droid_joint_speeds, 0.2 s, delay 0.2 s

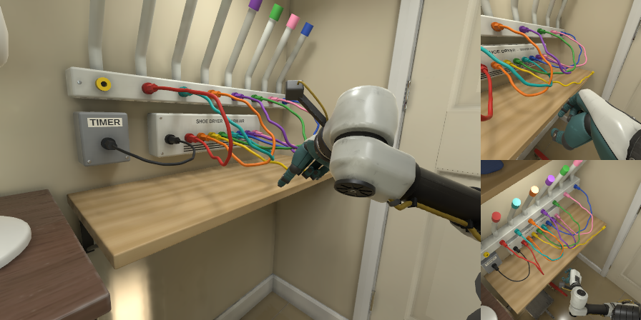R joints -17 21 136 -37 -95 113, 323 -419 844, 56 -25 -79, -19 -97 17, 14, tips 15 26 124, 15 67 125, 6 43 74, -10 40 66, -22 39 60. Torso joints 255. Base. Camera 295 68 979, 25 -95 -20, -96 -26 3

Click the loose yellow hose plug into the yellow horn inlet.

[0.01, -0.02, 0.00, -0.01, 0.00, -0.02, 0.86, 0.000, 0.000, 0.000, 0.000, 0.000, 0.000, 0.000, 0.000, 0.000, 0.000, 0.000, 0.000, 0.000, 0.000, 0.000, 0.000, -0.027, -0.010, -0.43]
